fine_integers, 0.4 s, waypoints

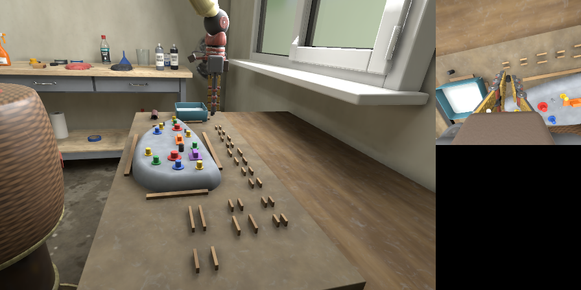R 703 16 111, 1 1 -100, -54 -84 -1, 12. Base. Camera 191 -699 326, 56 73 -39, 81 -59 5
70331,1561,11113,-30034,8807,-154,1163,0,0,0

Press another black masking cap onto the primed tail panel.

59609,-2863,11179,-29160,11506,-32,0,-2,-11,0
